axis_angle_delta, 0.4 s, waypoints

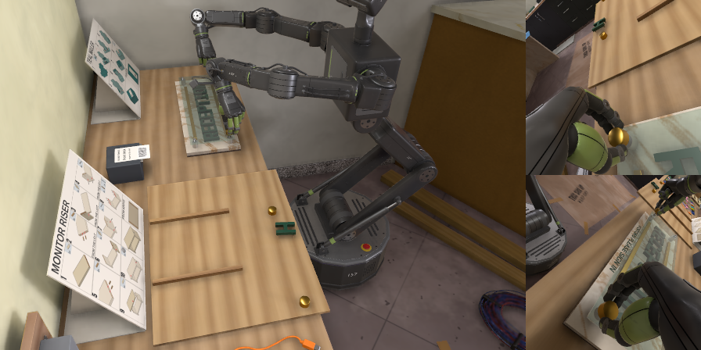R 519 -416 76, -1 -1 -100, -14 99 -1, 18, tips 15 31 125, 24 64 125, 7 65 126, -10 43 56, -22 41 51. L 513 58 75, 0 0 -100, 32 -95 0, 19, tips 14 -28 124, 24 -61 126, 6 -62 125, -10 -43 56, -22 -42 51. Base. Camera 689 1367 984, -17 -74 -65, -98 21 1

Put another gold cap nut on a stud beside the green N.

right position: 0.0 0.0 -0.2; rotation: 0.64 -0.77 0.00 0.7; gripper: 0.3; thumb: 0.1 1.7 -0.5; index: -0.2 -0.8 -0.3; middle: -0.1 -1.1 -0.5; ring: 0.0 0.0 0.0; little: 0.0 0.0 0.0
left position: 0.0 0.0 -0.2; rotation: -0.93 0.36 0.01 0.5; gripper: 0.4; thumb: 0.3 -1.7 -0.4; index: -0.2 1.2 -0.4; middle: 0.0 0.5 -0.2; ring: 0.0 0.0 0.0; little: 0.1 0.1 0.0
